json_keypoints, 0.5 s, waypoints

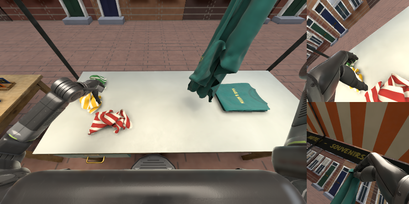R 463 -283 1680, 79 55 -26, 22 15 96, 0, tips 14 40 125, 21 52 126, 4 54 127, -13 47 122, -27 49 109. L 453 306 1007, 14 2 -99, -99 -6 -14, 90, tips 15 6 125, 21 -99 126, 4 -99 126, -12 -100 122, -28 -98 105. Base. Head 0 54. Camera 65 0 1463, 59 0 -81, 0 -100 0
{"right": {"points": [368.5, -349.4, 1711.7, 461.1, -284.5, 1670.4, 465.5, -281.5, 1689.7], "thumb": [14.1, 39.7, 125.1], "index": [20.9, 52.3, 126.2], "middle": [3.8, 54.0, 127.1], "ring": [-12.5, 47.2, 121.9], "little": [-27.4, 48.5, 109.5]}, "left": {"points": [436.0, 304.4, 1126.0, 398.9, 303.0, 999.3, 507.7, 309.5, 1015.3], "thumb": [15.1, 6.0, 124.6], "index": [20.9, -99.2, 125.6], "middle": [3.6, -99.2, 125.5], "ring": [-12.4, -99.5, 121.8], "little": [-27.6, -98.4, 105.4]}, "base": [0.0, 0.0, 0.000], "head": [-0.002, 0.942]}

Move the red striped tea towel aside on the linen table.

{"right": {"points": [367.8, -349.9, 1712.0, 460.5, -285.1, 1670.8, 464.8, -282.1, 1690.1], "thumb": [19.5, 74.1, 108.6], "index": [18.6, 31.6, 117.4], "middle": [4.7, 42.3, 120.9], "ring": [-12.5, 47.1, 121.8], "little": [-27.5, 48.5, 109.4]}, "left": {"points": [364.5, 229.2, 1068.4, 310.4, 229.6, 948.1, 419.7, 229.8, 948.7], "index": [20.8, -99.1, 125.6], "middle": [3.7, -99.3, 125.5], "ring": [-12.3, -99.7, 121.8], "little": [-27.7, -99.5, 105.3]}, "base": [0.0, 0.1, 0.000]}
